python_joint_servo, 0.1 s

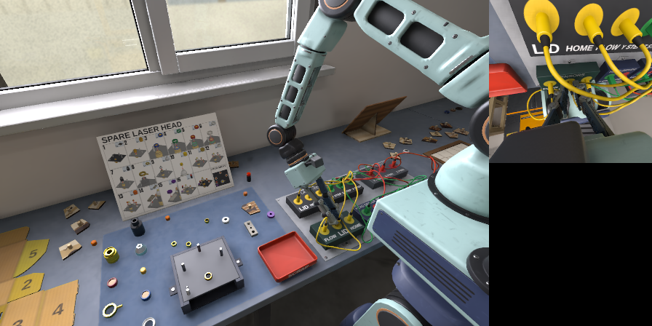R joints -12 59 10 109 -10 59 11, 249 87 57, -67 -25 -70, 34 -94 1, 16. Torso joints 453. Base. Camera -100 497 587, 76 -31 -57, -40 -91 -4
arm.servo_j([-0.211, 1.025, 0.183, 1.903, -0.172, 1.031, 0.184])
arm.gripper.move(0.016)
torso.move(0.453)
base.move(0.000, 0.000, 0.000)

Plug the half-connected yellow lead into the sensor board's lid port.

arm.gripper.move(0.025)
